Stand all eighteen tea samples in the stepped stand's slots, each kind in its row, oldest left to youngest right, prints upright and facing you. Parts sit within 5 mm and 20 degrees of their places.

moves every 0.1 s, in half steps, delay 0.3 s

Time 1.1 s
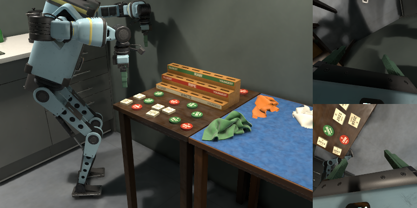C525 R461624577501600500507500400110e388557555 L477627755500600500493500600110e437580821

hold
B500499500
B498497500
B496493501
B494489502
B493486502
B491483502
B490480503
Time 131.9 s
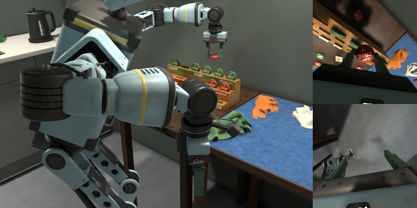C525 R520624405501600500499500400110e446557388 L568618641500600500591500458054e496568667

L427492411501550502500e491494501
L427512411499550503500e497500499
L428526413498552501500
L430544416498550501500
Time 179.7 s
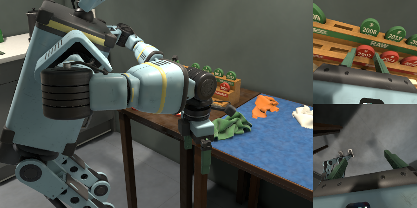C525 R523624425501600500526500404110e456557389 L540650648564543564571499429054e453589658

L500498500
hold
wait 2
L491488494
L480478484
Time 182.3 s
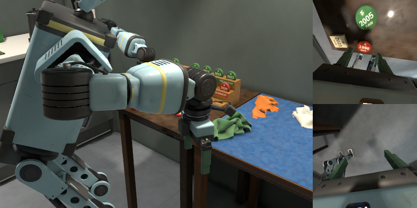C525 R523624425501600500526500404110e456557389 L470659607477596482564501423068e430583670

hold
hold
hold
hold
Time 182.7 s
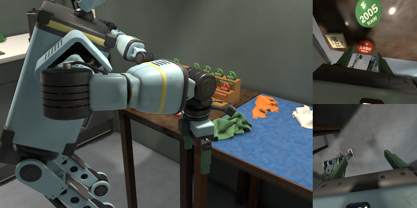C525 R523624425501600500526500404110e456557389 L468662606476595480564500423068e430586669

hold
L500514500498500501500
L499526498
L499530498501502502500
L500524500
L500518500500500500500
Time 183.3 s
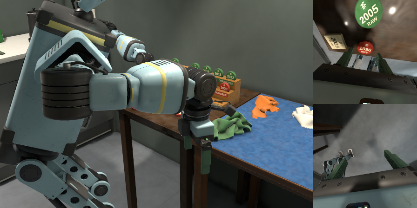C525 R523624425501600500526500404110e456557389 L468664606475595480564500423068e430586669

L501512502
L501508502
hold
hold
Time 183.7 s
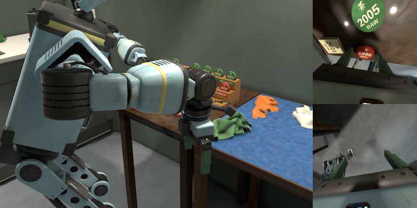C525 R523624425501600500526500404110e456557389 L468669605475595480563501423068e432589668

L499500498500500500474
hold
L500500500
hold
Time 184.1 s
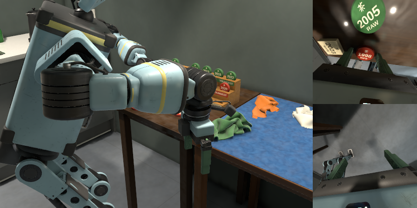C525 R523624425501600500526500404110e456557389 L468670606475595480563501423068e432589668

hold
hold
L500484500
L503466505502500499500
L517450523506500494500
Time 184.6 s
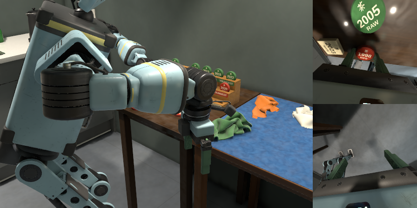C525 R523624425501600500526500404110e456557389 L468670605475595480563500423053e432589668

L529442546513498487500
L544446569522498474500e470462512
L553456587534498464500e465464513
L555464591540498458500
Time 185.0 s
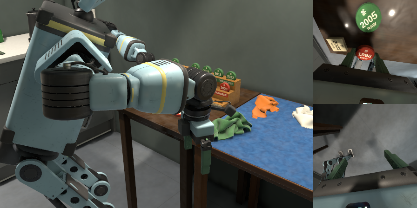C525 R523624425501600500526500404110e456557389 L471662609478596483564501423053e430586669

L554468584542498454500
L553472580544498453500
L551474577544496453500
L548474576544496453500
